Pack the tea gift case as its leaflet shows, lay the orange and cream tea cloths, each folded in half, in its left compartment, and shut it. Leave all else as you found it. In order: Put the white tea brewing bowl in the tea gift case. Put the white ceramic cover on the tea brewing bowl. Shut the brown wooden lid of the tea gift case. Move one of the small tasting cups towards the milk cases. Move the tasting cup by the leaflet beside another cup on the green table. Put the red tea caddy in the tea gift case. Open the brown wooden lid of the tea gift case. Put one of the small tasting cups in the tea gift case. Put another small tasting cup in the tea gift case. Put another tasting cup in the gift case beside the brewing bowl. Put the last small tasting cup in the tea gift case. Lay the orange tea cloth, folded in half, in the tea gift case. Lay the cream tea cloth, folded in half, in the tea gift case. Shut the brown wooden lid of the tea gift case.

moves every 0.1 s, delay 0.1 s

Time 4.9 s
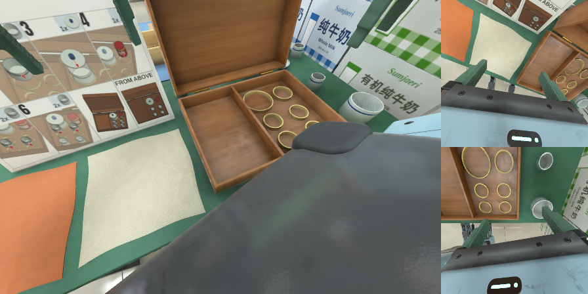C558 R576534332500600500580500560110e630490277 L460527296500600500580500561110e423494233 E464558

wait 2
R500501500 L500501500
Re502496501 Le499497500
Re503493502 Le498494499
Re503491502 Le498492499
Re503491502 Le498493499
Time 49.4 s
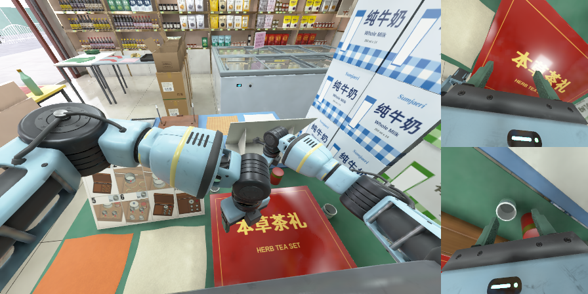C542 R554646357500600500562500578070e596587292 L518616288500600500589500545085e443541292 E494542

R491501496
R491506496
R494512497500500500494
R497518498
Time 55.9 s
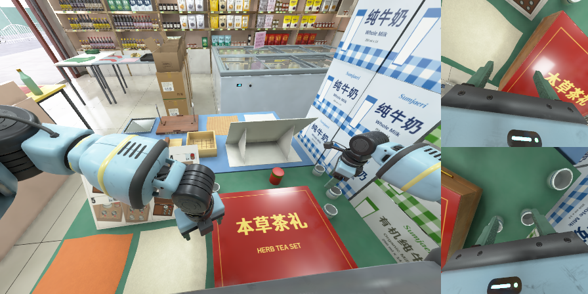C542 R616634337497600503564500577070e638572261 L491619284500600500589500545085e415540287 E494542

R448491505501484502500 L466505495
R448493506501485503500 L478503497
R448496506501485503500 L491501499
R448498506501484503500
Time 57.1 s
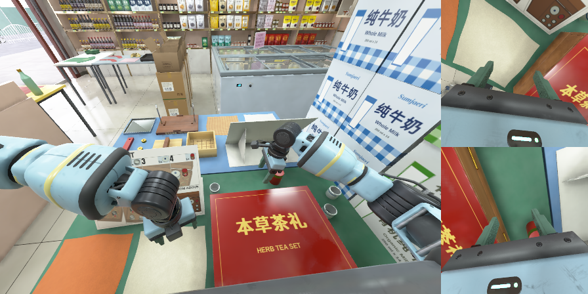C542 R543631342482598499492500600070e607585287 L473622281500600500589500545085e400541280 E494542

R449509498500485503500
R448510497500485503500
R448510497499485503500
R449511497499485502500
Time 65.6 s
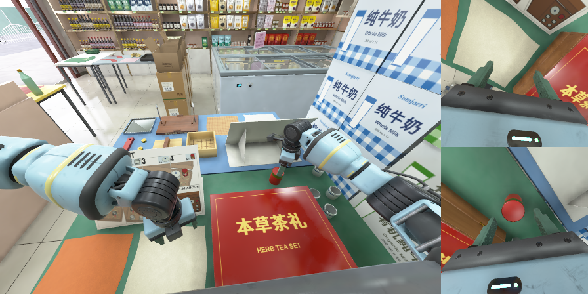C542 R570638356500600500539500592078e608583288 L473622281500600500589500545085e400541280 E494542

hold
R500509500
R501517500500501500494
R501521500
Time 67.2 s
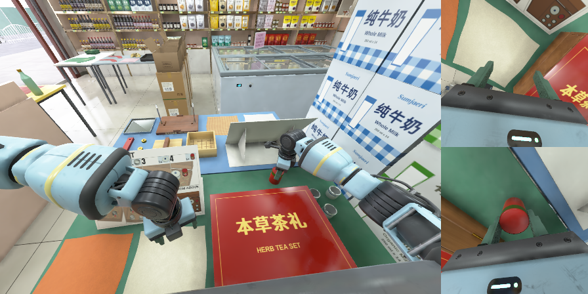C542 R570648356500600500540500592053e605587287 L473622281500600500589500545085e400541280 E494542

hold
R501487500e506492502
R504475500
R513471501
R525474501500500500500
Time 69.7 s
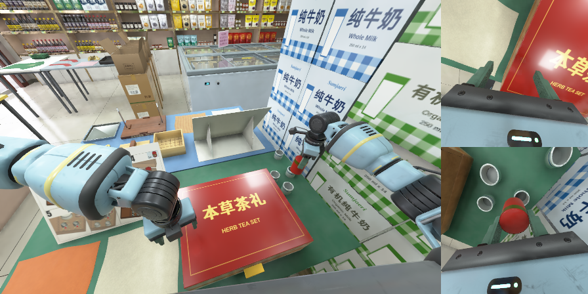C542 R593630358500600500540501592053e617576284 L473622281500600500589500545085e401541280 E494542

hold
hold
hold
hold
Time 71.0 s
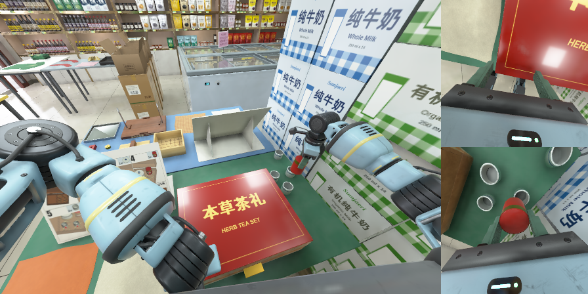C542 R593630358500600500540500592053e617576285 L490629260497600508596500529085e427549291 E494542

L549515493497500499500e546519500
L549516503e541517497
L548517508e538516495
L546517510499500499500e535515493
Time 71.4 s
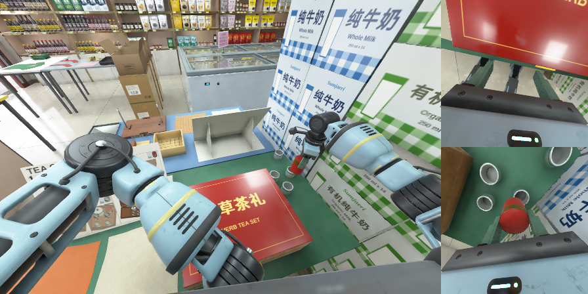C542 R593630358500600500540500592053e617576285 L511635256498600504596501529085e448557291 E494542

L538514510
L528511508
L515506505
hold
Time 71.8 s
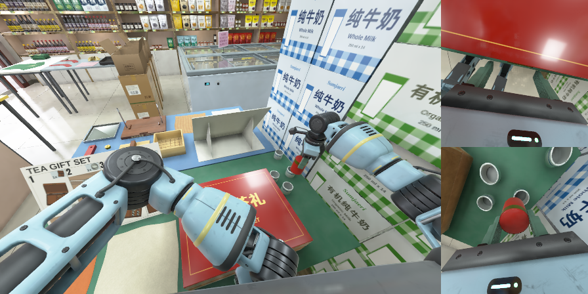C542 R593630358500600500540500592053e617576284 L528641260499600503596501529085e461563288 E494542

hold
hold
L500500500500501500500
hold
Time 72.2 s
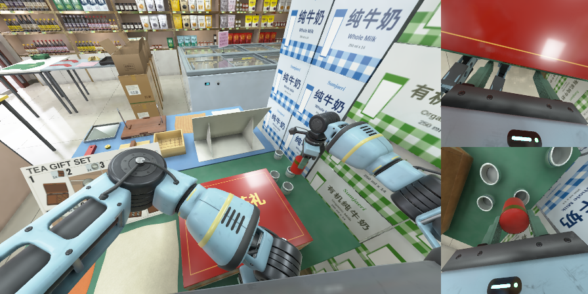C542 R593630358500600500540500592053e617576284 L529641260499600503596500529085e462563288 E494542

L500503501
L501509502e500510498
L501513503500500500494e499514497
L500514504
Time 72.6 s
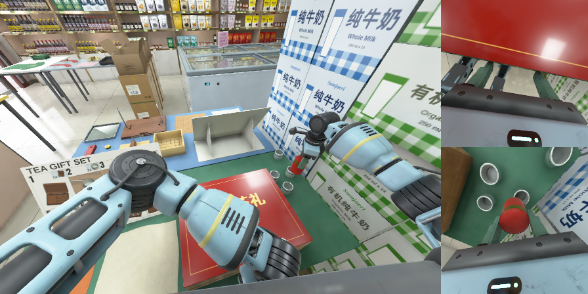C542 R593630358500600500540500592053e617576284 L529642261499600503596500528085e462565288 E494542

L499512504500500500494
L499509503
L500504501500500500494
L500501500
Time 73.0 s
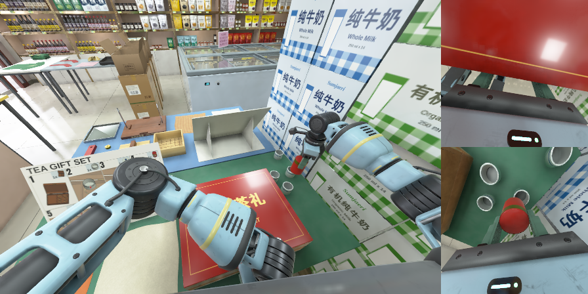C542 R593631358500600500540500592053e617576284 L529648262499600503596500528073e462569287 E494542

L500500500500500500494
hold
L500500500500500500494
hold
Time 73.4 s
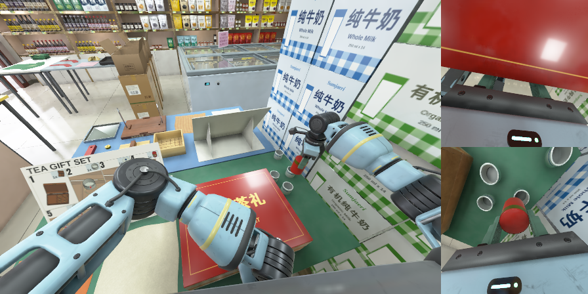C542 R593631358500600500540500592053e617576285 L529649262499600503596500528061e462569287 E494542

hold
L500484501499500499500
L500467502497499499494
L499455504496500499500e489476508
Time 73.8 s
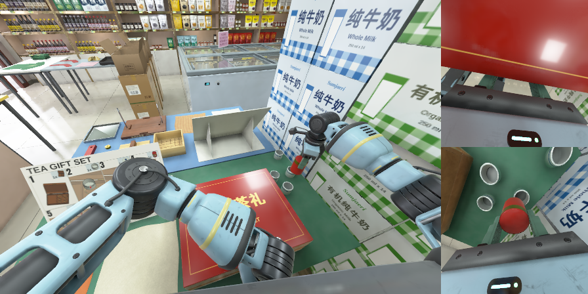C542 R593631358500600500540500592053e617576284 L529646262499600502596500528060e461568287 E494542

L499450507496500499500e489472508
L497447511e488471507
L496447515499500500500e487471505
L495449519500500500500e488471503
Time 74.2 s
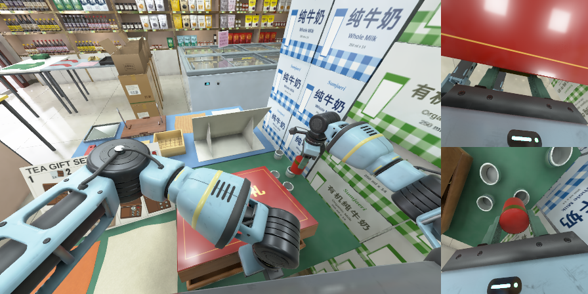C542 R593630358500600500540500592053e617576284 L528625265501600496596500528060e455557290 E494542

L495450522502500500500
L493451526505500501500
L492453530507500502500
L492456533507500502500
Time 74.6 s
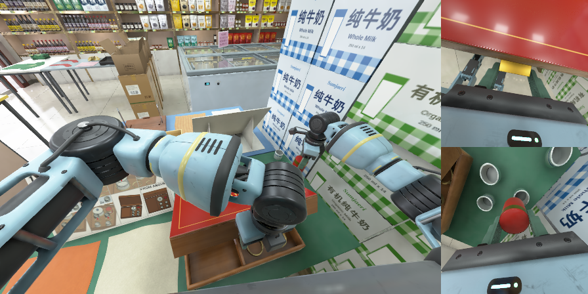C542 R593631358500600500540500592053e617576284 L525605275500600499596500528060e450545291 E494542

L491458536506500501500
L490461539506500501500
L489464542506500502500
L488467545506500502500e491478496
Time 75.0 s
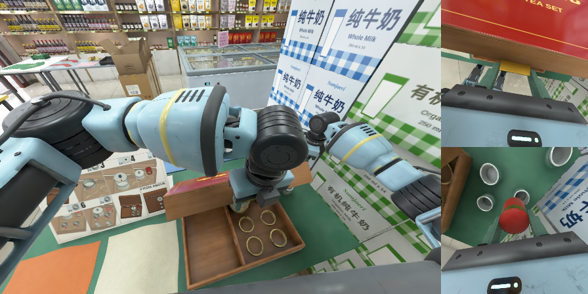C542 R593631358500600500540500592053e617576284 L521587291498600507596500528060e445535291 E494542

L488471546506499501500
L487473549507499502500
L486476551507500502500
L486481552507499502500
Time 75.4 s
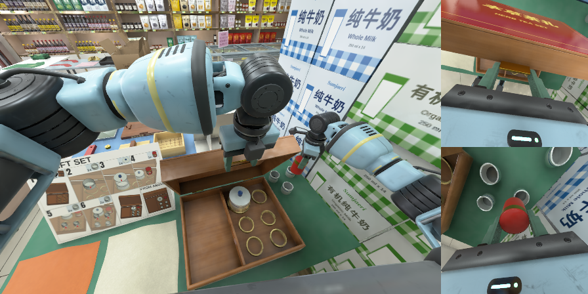C542 R593630358500600500540500592053e617576284 L515575311496599515596500528060e442528289 E494542

L486484552508499502500
L485488553508499502500e504493498
L486492552507500502500e508496499
L488495543506500502500e509500500
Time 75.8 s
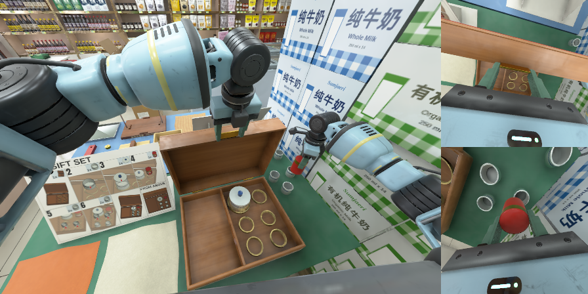C542 R593630358500600500540500592053e617576284 L508569333493597523596500528060e442526289 E494542

L490497534506500502500e507501500
L493499525505500502500e507501500
L494499519504500501500e504501500
L495499515503500501500e505500500
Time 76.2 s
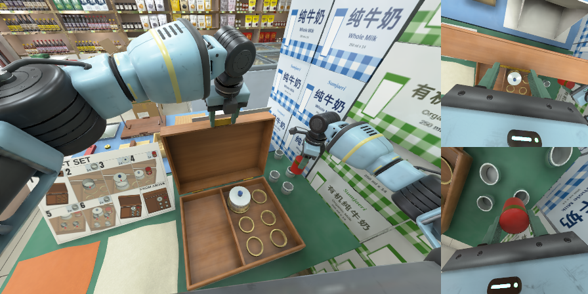C542 R593630358500600500540500592053e617576284 L504569348492595529596500528060e445527289 E494542

L496499513503500501500
L497498507
hold
hold
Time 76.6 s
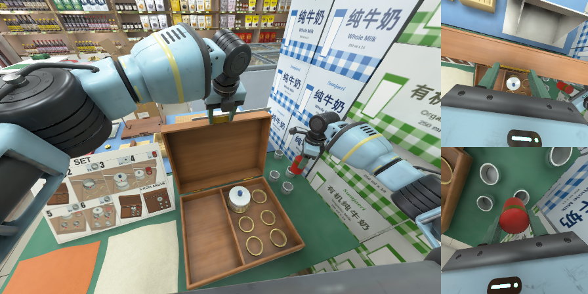C542 R593630358500600500540500592053e617576285 L502570354491595531596500528060e447528289 E494542

hold
L498500503501500501525
hold
hold
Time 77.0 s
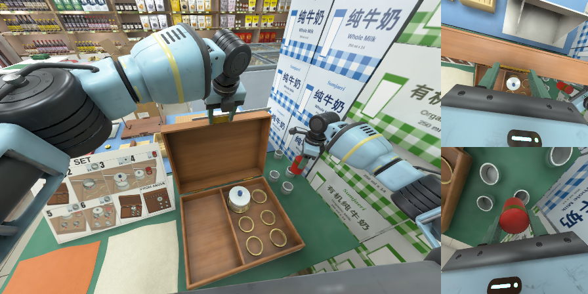C542 R593631358500600500540500592053e617576285 L502570354491594531596500528060e447528289 E494542

hold
R498500499 L501499499
R487499492 L502490496
R474498485500501500500 L500482491
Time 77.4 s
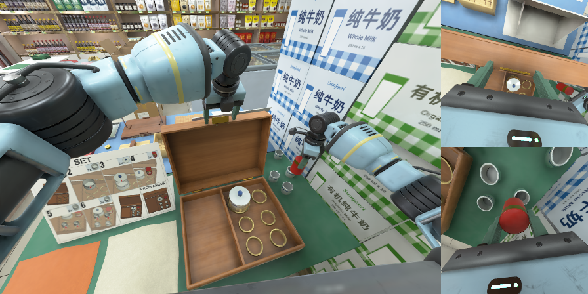C542 R592631358500600500540500592053e617576284 L502570354490594532596500528085e447528289 E494542

R463498480500502500500 L493488484499500499500
R457499476499502500500 L485500480497500499500
R454499475499502500500 L477514476496500499500
R454499475500502500500 L472523472497500499500e454507498
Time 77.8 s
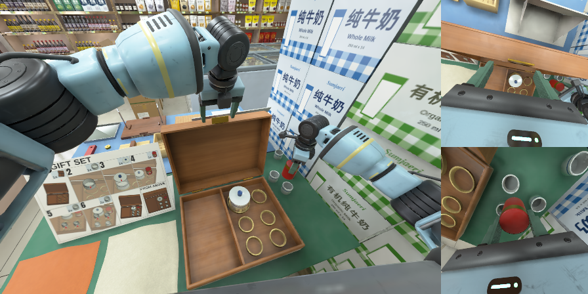C542 R578630350500600500542500591053e617580283 L499566348491595531596500528085e441526289 E494542

R455500475500502500500 L469527471497501499500e454508496
R455502474499502500500 L468528470496501499500
R457507476499503500500 L469528469495500499500
R461514478 L468528469494499499500
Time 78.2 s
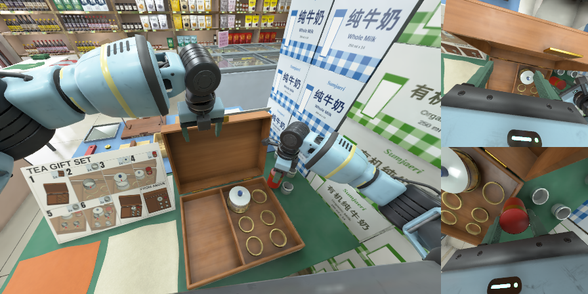C542 R560630340500600500545500589053e612584284 L488575337493596527596500527085e421530287 E494542

R474519485500502501500 L468526470494499499500
R486520492 L469526470495500499500
R495513497 L475521475496500499500
R498504500500500500500 L482516482e480506490
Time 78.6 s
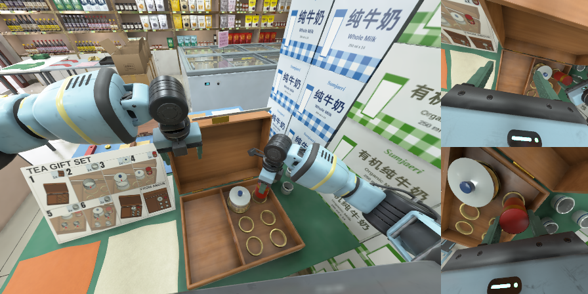C542 R546638331500600500548500588053e607591283 L473589321495598519596500528085e404537282 E494542

L491508491498500500500
L497503497
R501499500 L500500500
hold
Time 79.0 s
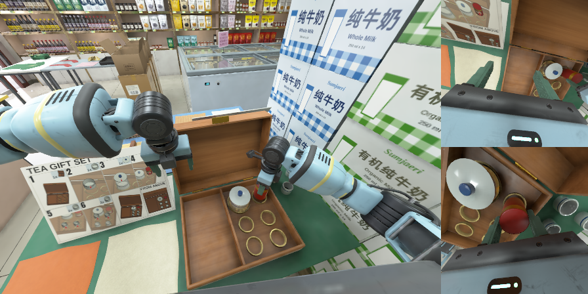C542 R545639331500600500548500588053e607591283 L468593316495598517596500528085e399539279 E494542

hold
hold
R501507499
R502514499
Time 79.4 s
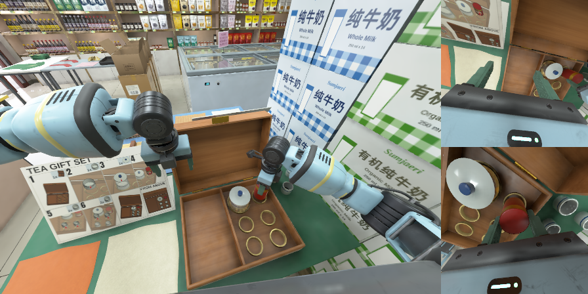C542 R546639331500600500548500588053e607591283 L468593316495599516596500528085e399539279 E494542

R502514499
R501510500
R500507500
R501506499
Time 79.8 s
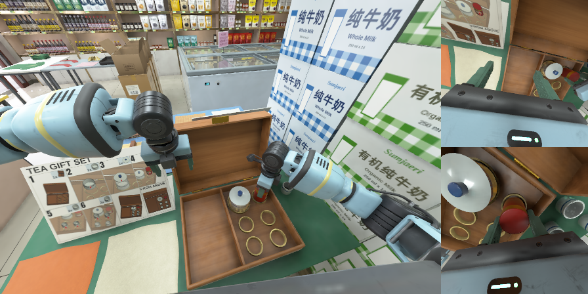C542 R546644331500600500548500588053e607593282 L468593316495599516596500528085e399539279 E494542

R500503499
hold
hold
hold
R500500499499500500513
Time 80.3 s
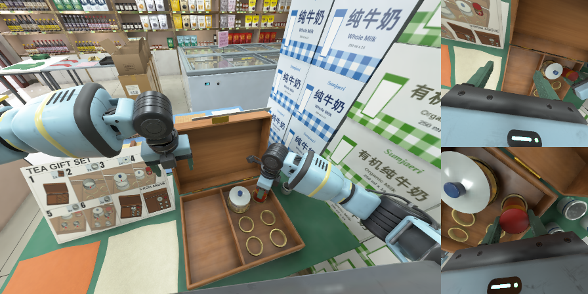C542 R546645331500600500548500588053e607593281 L468593316495599516596500528085e399539279 E494542

hold
hold
R500500501
R500493501
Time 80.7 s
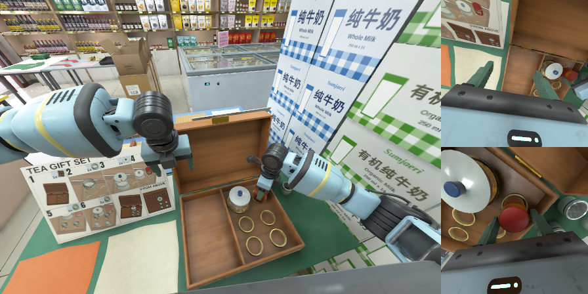C542 R546645331500600500548500588066e607593282 L468593316495599516596500528085e399539279 E494542

R500481500
R503474502501500500500e506488505
R506475507502500502500
R514483515501500503504
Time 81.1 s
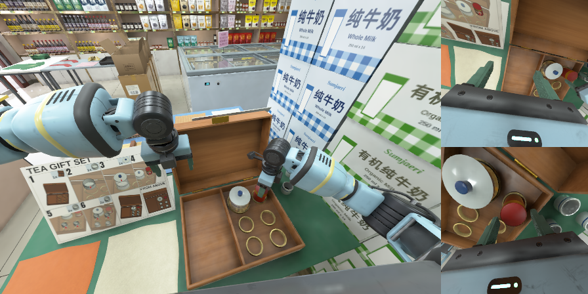C542 R547639331500600500548500588066e608590283 L468593316495599516596500528085e399539279 E494542

R524493527501500503500
R530502533502500503500
R533506536502500503500
R531511536501500501500
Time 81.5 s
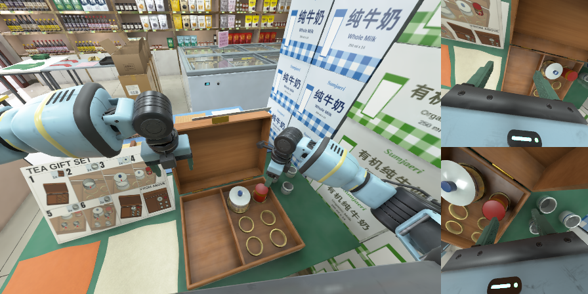C542 R556635341495600502548500588070e611586283 L468593316495599516596500528085e399538279 E494542

R527516536500500498500
R520519529499500496500
R512521518498500495500
R506518508498500496500
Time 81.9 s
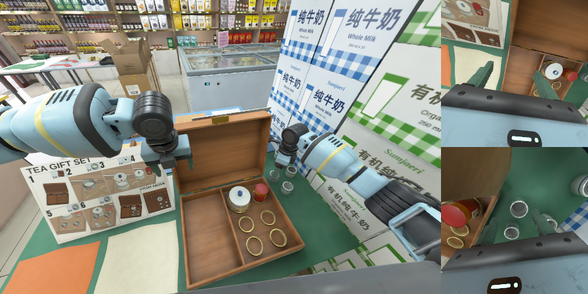C542 R567641356496600501548501588070e607585287 L468593316495599516596500528085e399538279 E494542

R502508502
hold
hold
hold
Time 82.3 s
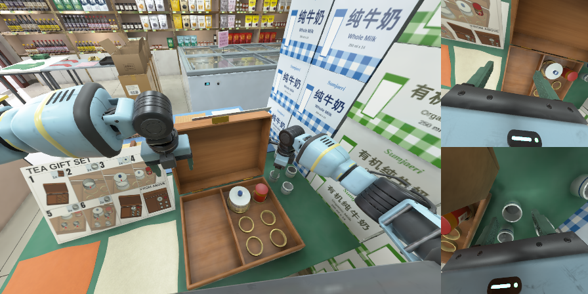C542 R569646358500600499548501588070e603585289 L468593316495599516596500528085e399538279 E494542

hold
R499501500
hold
hold
hold
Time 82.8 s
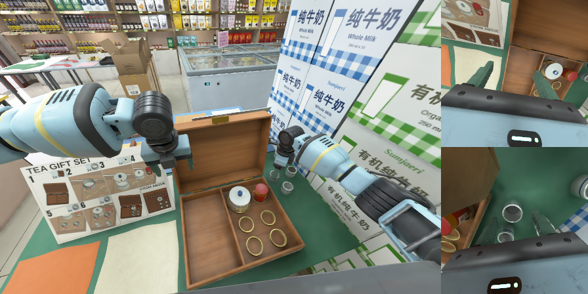C542 R569646358500600500548500588070e603585289 L468593316495599516596500528085e399538279 E494542

R499508500
R499517499500500500494
R499519499
R500516500500500500494
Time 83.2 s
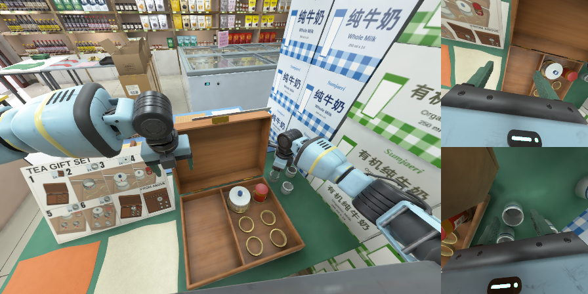C542 R568650358500600499548501588065e602587289 L468593316495599516596500528085e399538279 E494542

R500512500
R500507500501500500494
R500502500
R500501500500500500494
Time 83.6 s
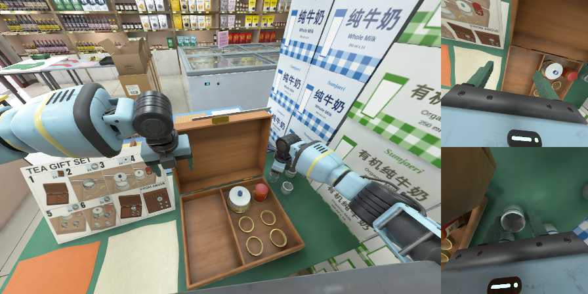C542 R568655358500600500548500588053e601589288 L468593316495599516596500528085e399538279 E494542

R500500500
R500500500500500500494
hold
R500498500500500500494
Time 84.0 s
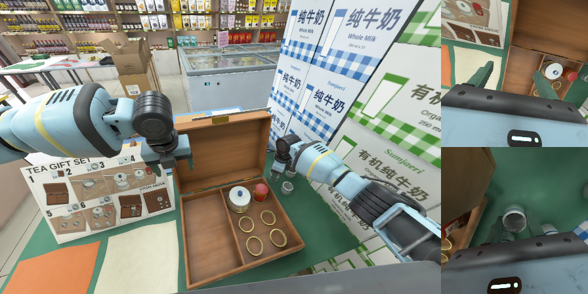C542 R568655358500600500548500588046e601589288 L468593316495599516596500528085e399538279 E494542

R500487499500501500500
R499475496
R497471481500502500500e521492492
R495472466499504500500e529495485
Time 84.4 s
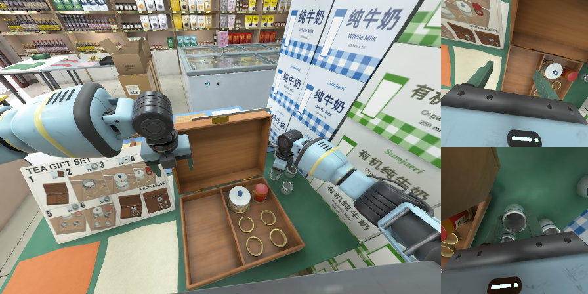C542 R568648356500600500549500587045e603587288 L468593316495599516596500528085e399538279 E494542

R493477455499504500500e529499480
R490483450499504500500e526501478
R486488448499504500500
R483494447499504500500
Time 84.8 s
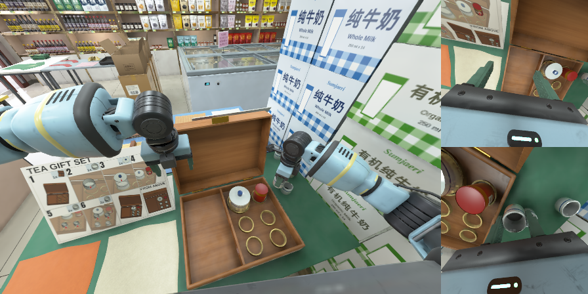C542 R565639337500600501555499584045e615586280 L468593316495599516596500528085e399539279 E494542

R479499449499505500500
R475503452499505500500
R471506453499504500500
R469506454499504501500
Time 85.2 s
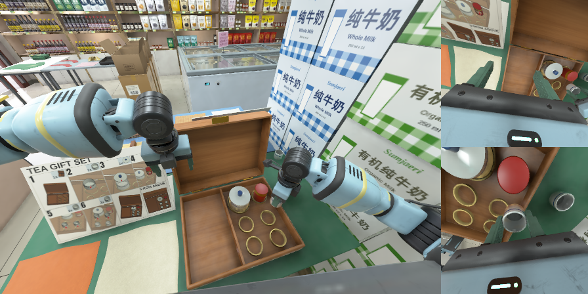C542 R555638315500600501560499580045e620589273 L468593316495599516596500528085e399539279 E494542

R469505456499504500500
R468505457499504500500
R467506458499504500500e482518501
R469508460499504500500e483511506
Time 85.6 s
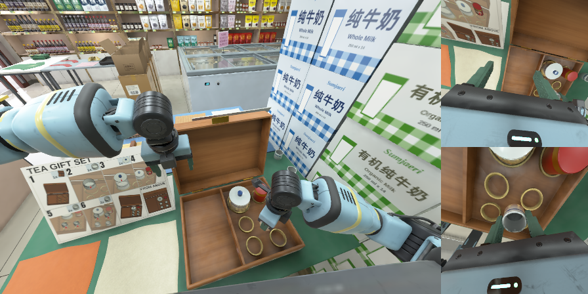C542 R542641295500600500565500576045e615597271 L468593316495599516596500528085e399539279 E494542

R477512470499504500500e487509503
R486515482500503501500e491510498
R494511491e496507496
hold
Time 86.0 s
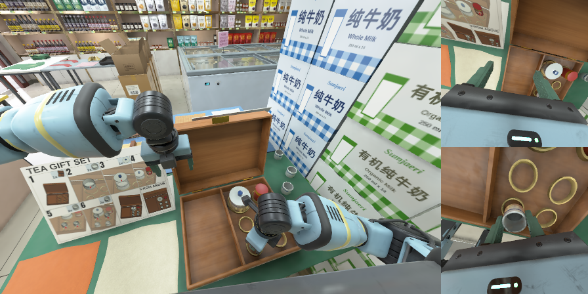C542 R533646284500600500569500572045e609602271 L468593316495599516596500528085e399538279 E494542

R500500500500500500500
R500501500
R500501500
R500507500
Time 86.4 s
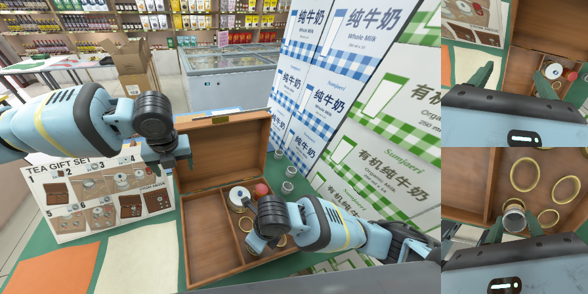C542 R533646284500600500569500572045e609603271 L468593316495599516596500528085e399538279 E494542

R499514499
R499514499
R500510500
R500507500
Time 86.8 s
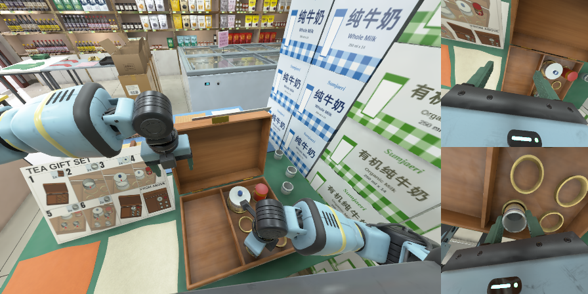C542 R533651283500600500569500572045e609604269 L468593316495599516596500528085e399538279 E494542

R500505500
R500503500
hold
hold
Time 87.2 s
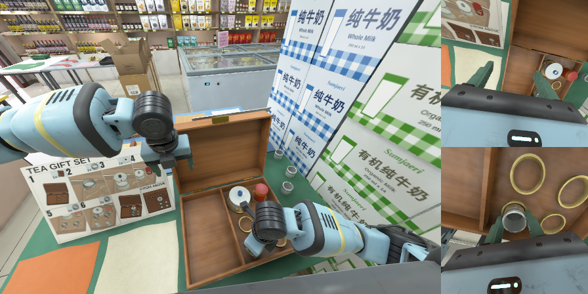C542 R533653283500600500569500572045e609604269 L468593316495599516596500528085e399538279 E494542

R500502500499500500513
hold
hold
hold
R500492500
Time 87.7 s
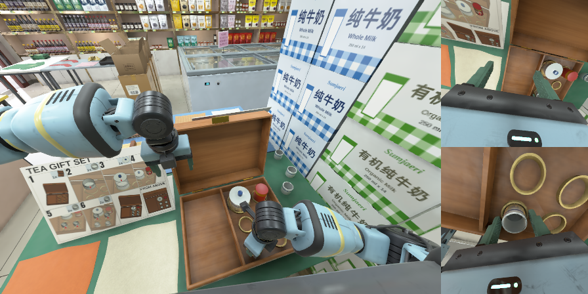C542 R533653283500600500569500572058e609604268 L468593316495599516596500528085e399538279 E494542

R500478500501501500500
R504472502502505501500
R512477504503512503500
R521485507503517503500
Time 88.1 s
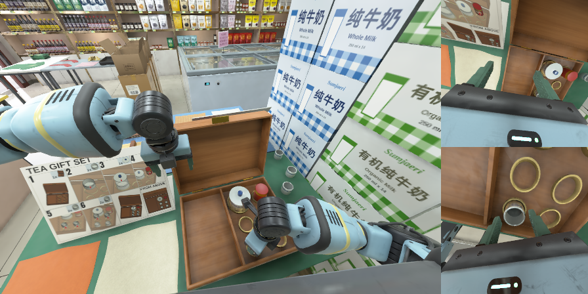C542 R533647283499600501570500571058e610603270 L468593316495599516596500528085e399538279 E494542

R529493508502518501500
R531495508500518500500
R529492508498518499500
R525488506497517499500
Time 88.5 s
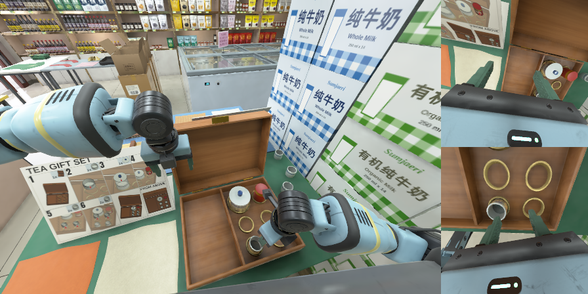C542 R545641287497600505587500549058e620598264 L468593316495599516596500528085e399538279 E494542

R522486505496515498500
R515489503497510499500
hold
hold
